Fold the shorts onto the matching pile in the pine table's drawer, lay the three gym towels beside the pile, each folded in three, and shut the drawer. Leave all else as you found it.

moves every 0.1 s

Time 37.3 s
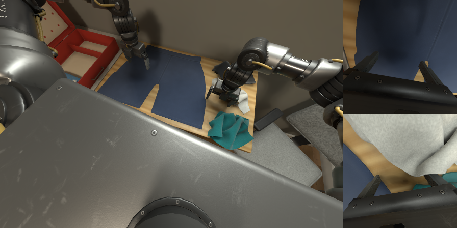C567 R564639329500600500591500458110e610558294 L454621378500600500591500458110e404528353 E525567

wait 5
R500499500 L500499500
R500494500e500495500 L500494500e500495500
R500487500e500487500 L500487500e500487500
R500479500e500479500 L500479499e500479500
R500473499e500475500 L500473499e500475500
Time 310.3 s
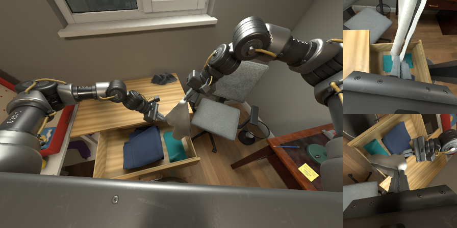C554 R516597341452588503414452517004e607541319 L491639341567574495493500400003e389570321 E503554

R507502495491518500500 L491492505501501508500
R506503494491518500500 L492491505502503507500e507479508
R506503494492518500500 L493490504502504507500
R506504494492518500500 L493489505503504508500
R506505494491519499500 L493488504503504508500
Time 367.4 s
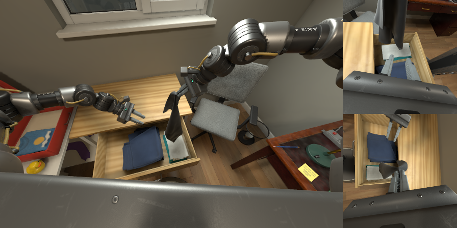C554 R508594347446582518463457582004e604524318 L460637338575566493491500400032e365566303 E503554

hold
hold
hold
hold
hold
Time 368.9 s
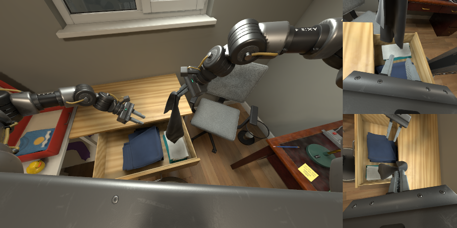C554 R508594347446582518463457582004e604524318 L460637338575566493491500400032e365566303 E503554

hold
hold
hold
hold
hold
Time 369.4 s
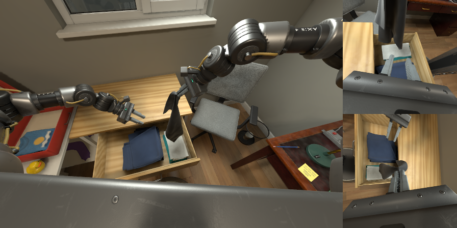C554 R508594347446582518463457582004e604524318 L460637338575566493491500400032e365566303 E503554

hold
hold
hold
hold
hold
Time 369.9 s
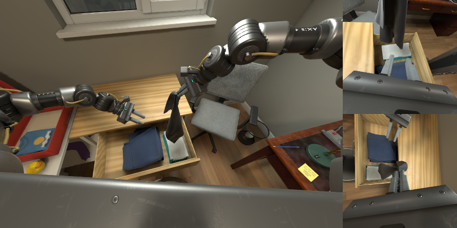C554 R508594347446582518463457582004e604524318 L460637338575566493491500400032e365566303 E503554

hold
hold
hold
hold
hold
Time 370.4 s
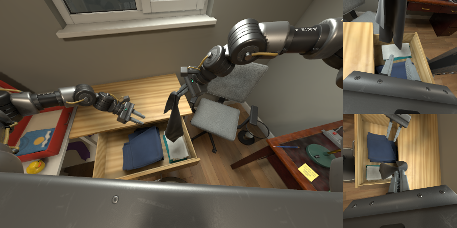C554 R508594347446582518463457582004e604524318 L460637338575566493491500400032e365566303 E503554

hold
hold
hold
hold
hold
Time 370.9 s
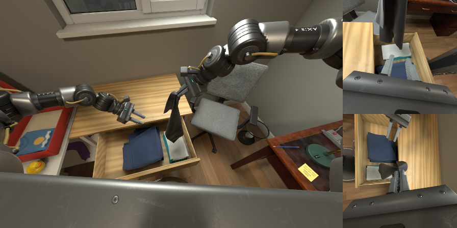C554 R508594347446582518463457582004e604524318 L460637338575566493491500400032e365566303 E503554

hold
hold
hold
hold
hold
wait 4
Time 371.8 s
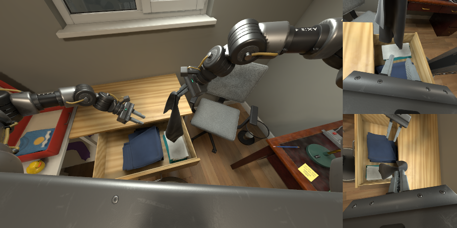C554 R508594347446582518463457582004e604524318 L460637338575566493491500400032e365566303 E503554

hold
hold
hold
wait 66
L506498504500498499500
L513497509500496499500
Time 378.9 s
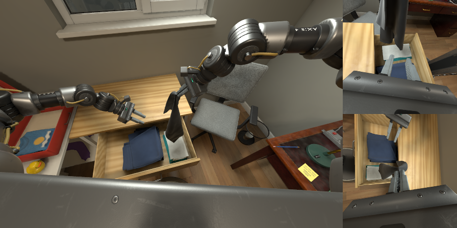C554 R508594347446582518463457582004e604524318 L462637340576565494493500400032e366566303 E503554

L521496515500493498500
L527494520500491497500
L529493522500490497500
L530493522501490497500
L529493522501490496500
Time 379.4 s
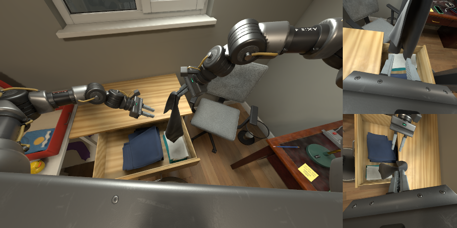C554 R508594347446582518463457583004e604524318 L476634350579562507508500400032e372570308 E503554

L528493521501490496500
L523494517500492497500
L517496512500494498500
L508498507
hold
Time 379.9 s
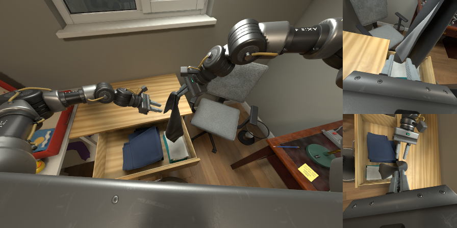C554 R508594347446582518463457582004e604524318 L484632357580558515519500402032e378574313 E503554

hold
hold
hold
L501500500
hold
hold
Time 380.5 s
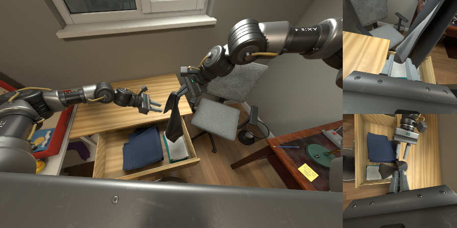C554 R508594347446582518463457582004e604524318 L485632357580558515519500402032e378574313 E503554

hold
hold
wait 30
L500499496500497500500e497498498
L501499492500493500500
L502498489500489500500
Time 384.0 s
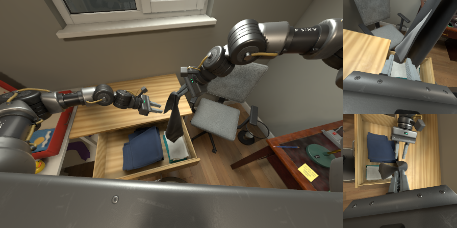C554 R508594347446582518463457583004e604524318 L485632355579558520525500403032e377574312 E503554

L502498488500486500500
L502498490500485500500
L502500494500486500500
L505502499
L509506502500497500500
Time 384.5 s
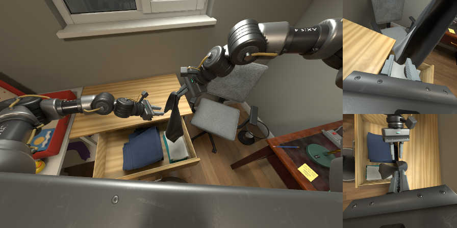C554 R508594347446582518463457582004e604524318 L486632351573558536544500410032e376578309 E503554

L513510506
L516512507
L515512507
L511509507
L506505504
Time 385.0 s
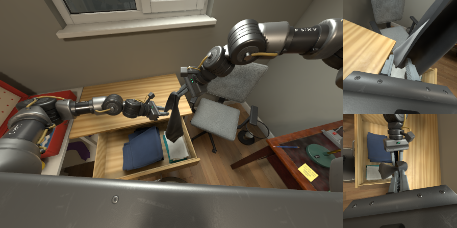C554 R508594347446582518463457583004e604524318 L493637355573558536545500410032e383583312 E503554

hold
hold
hold
L500500500
hold
hold
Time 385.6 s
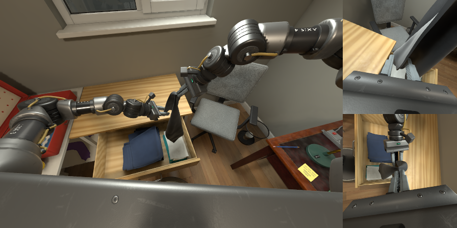C554 R508594347446582518463457583004e604524318 L493638355573558536545500410032e383583313 E503554

hold
hold
L500500499500500500468
hold
L500500500
hold
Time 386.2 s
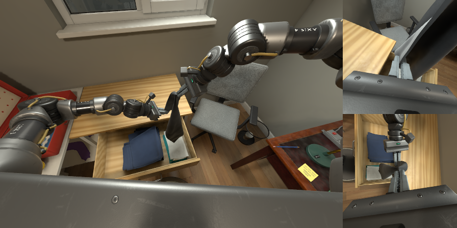C554 R508594347446582518463457583004e604524318 L493638355573558536545500411003e383583313 E503554

hold
hold
hold
hold
hold
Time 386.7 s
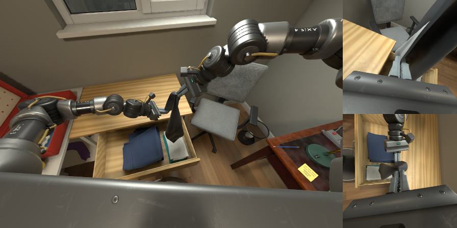C554 R508594347446582518463457583004e604524318 L493638355573558536545500410003e383583313 E503554

hold
hold
hold
hold
hold
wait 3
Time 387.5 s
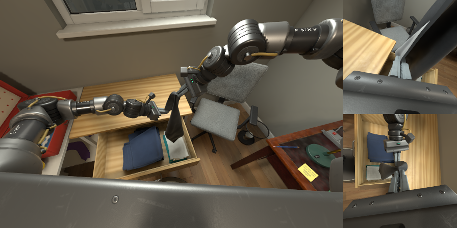C554 R508594347446582518463457583004e604524318 L493638355573558536545500410003e383583313 E503554

hold
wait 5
R502500500498501500500 L500500498500503501500e500493504
R503500500497503500500 L499500496500507503500e501489506
R505500500495505500500 L497499494499512506500
R507500499493506500500 L496499492499515507500
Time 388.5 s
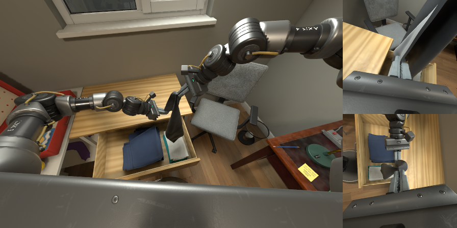C554 R509594347447583517466461585004e604524317 L493637354573561529536501407003e384579315 E503554

R508500498492506500500 L495498492499517508500
R508500498492506499500 L495497492499517508500
R508500498492507499500 L495495494498517508500
R507500498492507499500 L495495494498517508500
R508500497492506500500 L494494495498517508500
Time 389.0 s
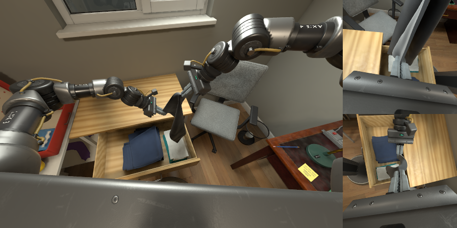C554 R513594346450586510477475594004e605524317 L490635350569573504504502400003e387569320 E503554

R508500497492506500500 L494493495499517508500
R509501496492508499500 L493491497501515510500
R510502494492510498500 L493488498503513511500
R511505489493512497500 L491483499505511513500
R512508484494513497500 L490478501507511513500e515463510
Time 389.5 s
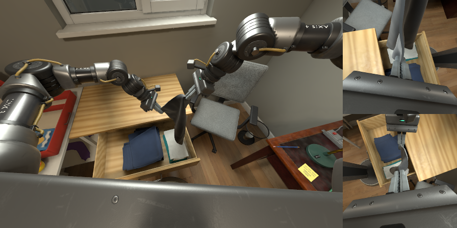C554 R518596342454588507493488599004e608524316 L486629349553584493480504402003e394557326 E503554

R513510479494513497500 L490474502507510514500e517460509
R513511477493513497500 L490472503507510514500e520459507
R512511478493513497500 L492474504508509514500
R509510479493513497500 L494477505508510514500
R505509481493514497500e499498501 L498481506509512510500
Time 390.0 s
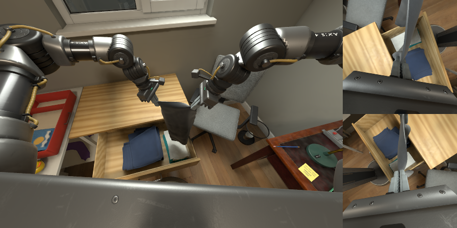C554 R524601331460591507516500599004e611525314 L482616351530595498461510409003e404537330 E503554

R503508483492516498500e498497501 L502484507509513505500
R502508485492517499500 L507486508510514503500
R502508485492516499500 L512488508510514502500
R502507485492516499500 L516488510511514502500
R502506487492517499500 L519490510510514502500
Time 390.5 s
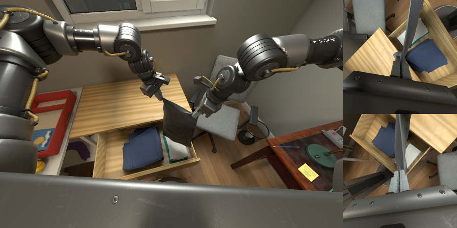C554 R525605324464593505544512589004e610526315 L487609355526596508439523424003e411529331 E503554

R501506488491517499500 L519491510510513502500
R501507489491516499500 L519494510510513501500
R500508491492516500500 L518497509509514500500
R500508493492517501500 L519499508508515499500
R501508494492517502500 L520500508508515498500
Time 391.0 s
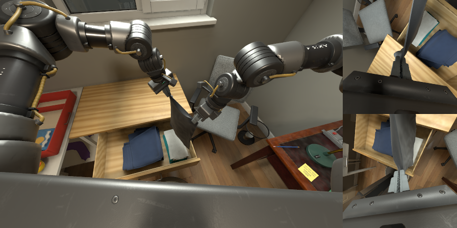C554 R525608319465594502566523572004e609528316 L496607360528595516424532443003e420526332 E503554

R501508495492516502500 L521501508507514498500
R500509495492517502500e503507500 L522503507507514498500
R500509495492517502500e503507500 L522504507507514497500
R499509495492517502500e504509500 L523506507507515497500
R499509497493516502500e505511500 L522506507506514497500
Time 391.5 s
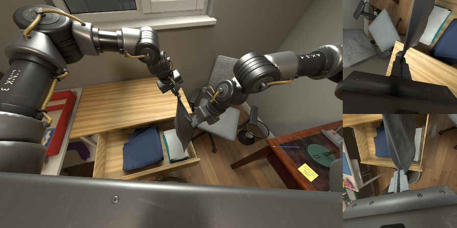C554 R525613317462592500583534545004e611533316 L507609364536591519414540469003e426529333 E503554

R500507498494513502500e504508499 L519507505505512498500
R500505499495509502500 L514506503504509499500
R500503499497505501500 L508503502
hold
L500499500501500499500
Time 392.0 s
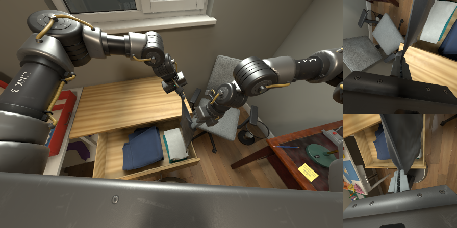C554 R525616316460592500587538531004e612536316 L514612365540590519411543483003e429532334 E503554

hold
hold
hold
hold
hold
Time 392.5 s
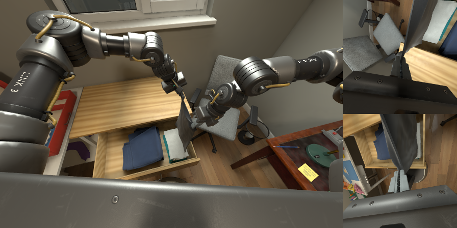C554 R525616316460592500587538531004e612536316 L514612365540589520412544483003e429532334 E503554

hold
hold
hold
hold
hold
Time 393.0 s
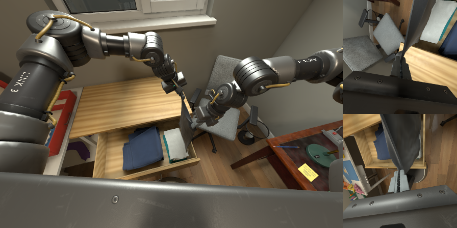C554 R525616316460592500587538531004e612536316 L514612365540589520412544483003e429532334 E503554

hold
hold
hold
hold
hold
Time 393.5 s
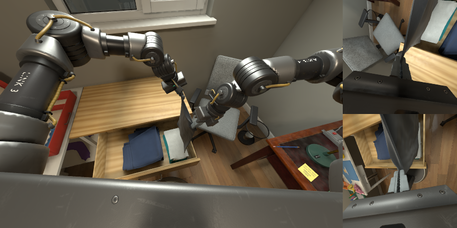C554 R525616316460592500587538531004e612536316 L514612365540589520412544483003e429532334 E503554

hold
hold
hold
hold
hold
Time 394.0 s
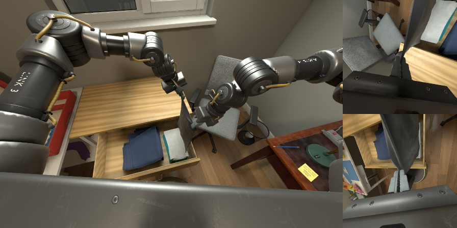C554 R525616316460592500587538531004e612536316 L514612365540589520412544483003e429532334 E503554

hold
hold
hold
hold
hold
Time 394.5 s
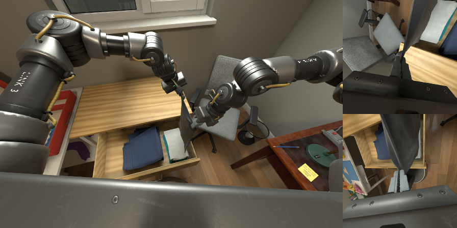C554 R525616316460592500587538531004e612536316 L514612365540589520412544483003e429532334 E503554

hold
hold
hold
hold
hold
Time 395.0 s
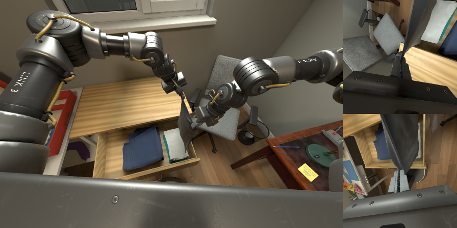C554 R525616316460592500587538531004e612536316 L514612365540589520412544483003e429532334 E503554

hold
hold
hold
hold
hold
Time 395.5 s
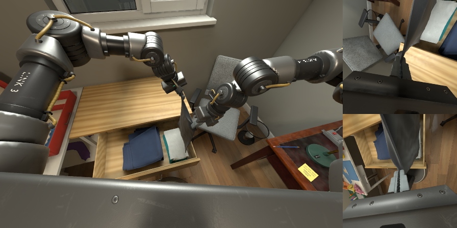C554 R525616316460592500587538531004e612536316 L514612365540589520412544483003e429532334 E503554

hold
hold
hold
hold
hold
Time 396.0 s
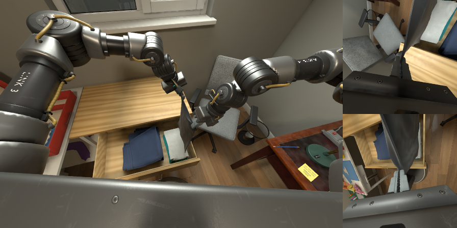C554 R525616316460592500587538531004e612536316 L514612365540589520412544483003e429532334 E503554

hold
hold
hold
hold
hold
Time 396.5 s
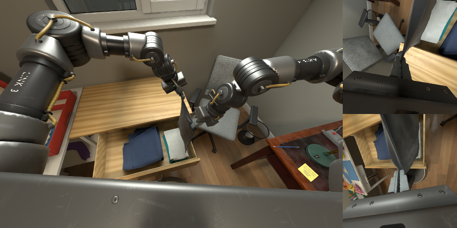C554 R525616316460592500587538531004e612536316 L514612365540589520412544483003e429532334 E503554

hold
hold
hold
hold
hold
R501500500
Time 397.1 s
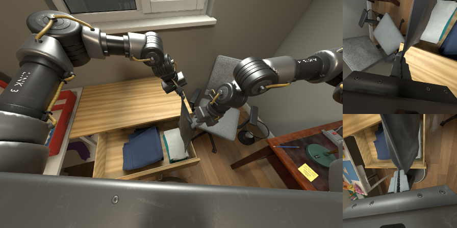C554 R525616316460592500587538531004e612536316 L514612365540589520412544483003e429532334 E503554

R503500499 L502500499
R505501498500500499500 L504501498
R507502497501499499500 L506502497500500501500
R509503497501498499500 L507503497
R509505496501497500500 L508504497501500501500
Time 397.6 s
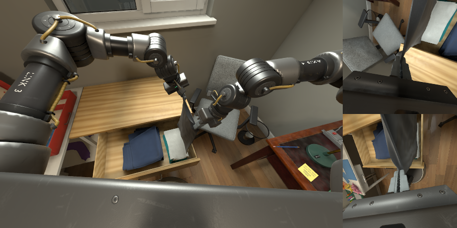C554 R529617316461592500587537533004e615536315 L516613364539590520411543483003e432532334 E503554

R509505496501498500500 L507505497
R508505497501498499500 L506505497501501501500
R506506498501498499500 L505506498
R504507498501498499500 L504506498500500501500
R504507498501498499500 L503507498500500501500
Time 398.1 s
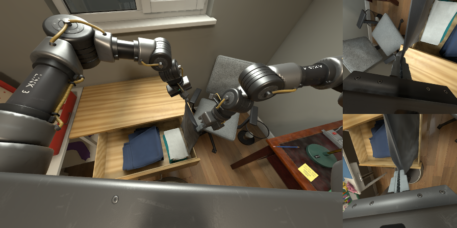C554 R532620314462592501586535537004e617538313 L519616363538590520411542483003e435534335 E503554

R504508498 L503507499501500502500
R503509498500499498500 L503508499
R502509499501499498500 L502508499500500501500e507501500
R502509499 L501509499500500501500
R501508499501499499500 L500508499500500501500
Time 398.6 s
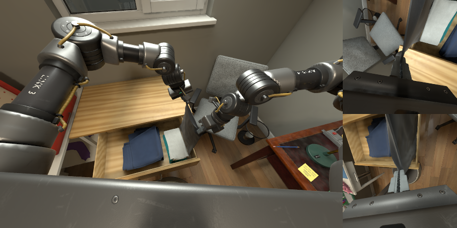C554 R534624314464593501586533540004e617541313 L520620363536591521410539483003e439535335 E503554

R501507500 L501506499500500501500
R501504500500499499500 L500503500
hold
hold
hold
